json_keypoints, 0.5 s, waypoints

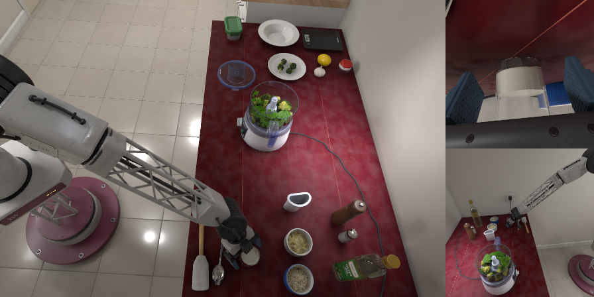R 903 532 29, 53 0 -85, 0 100 0, 94. Camera 919 361 957, -34 36 -87, 67 74 4
{"arm": {"points": [840.0, 532.6, 131.4, 903.2, 475.4, 29.5, 903.3, 589.4, 29.3]}}

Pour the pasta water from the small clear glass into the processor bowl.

{"arm": {"points": [839.6, 532.7, 131.6, 902.9, 511.8, 29.7, 902.9, 553.1, 29.6]}}
